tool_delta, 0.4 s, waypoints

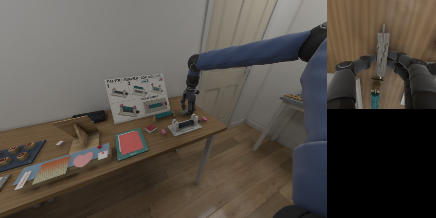R 172 446 710, -5 99 10, 40 11 -91, 31, tips 0 -27 176, 15 26 177, -15 26 177. Base. Head -15 31. Camera 473, 0 52 85, 100 0 0

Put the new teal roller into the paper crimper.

R482497472504501500539t500480500i500520500m500519500 B500500500
